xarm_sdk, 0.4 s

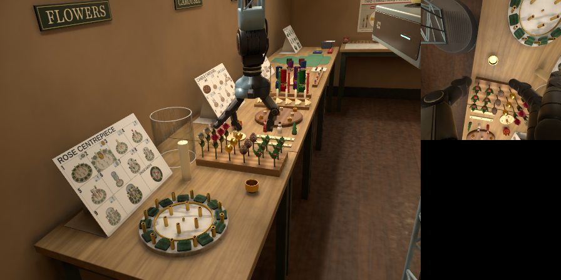R 490 -221 269, 0 0 -100, 100 -1 0, 80, tips 0 -53 176, 30 122 159, 0 50 178, -30 122 159. Camera 377 817 692, 23 -88 -41, -97 -22 -7
arm.set_servo_cartesian([490.3, -220.6, 269.0, -179.8, 0.0, 89.6])
arm.set_gripper_position(446)
arm.move_thumb(0.0, -53.3, 176.1)
arm.move_index(30.3, 122.2, 159.3)
arm.move_middle(0.0, 49.8, 177.7)
arm.move_ring(-30.3, 122.3, 159.2)

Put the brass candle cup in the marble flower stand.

arm.set_servo_cartesian([496.2, -217.1, 261.7, -179.9, 0.1, 90.0])
arm.move_thumb(0.0, -52.9, 176.1)
arm.move_index(30.3, 125.5, 156.0)
arm.move_middle(0.0, 50.2, 177.7)
arm.move_ring(-30.3, 125.5, 156.0)
